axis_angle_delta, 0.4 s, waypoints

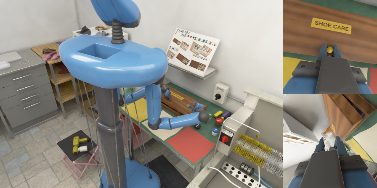R 376 -371 1041, 78 54 -32, -45 12 -88, 41. L 478 -127 975, 60 -18 -78, -28 -96 0, 22. Base. Camera -844 -687 1949, 70 44 -56, 53 -85 0

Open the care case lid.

right position: -0.1 0.1 0.1; rotation: -0.67 -0.74 -0.04 0.1
left position: 0.1 0.1 1.2; rotation: 0.26 0.96 -0.03 2.8; gripper: 1.7
base: 0.0 0.0 0.0
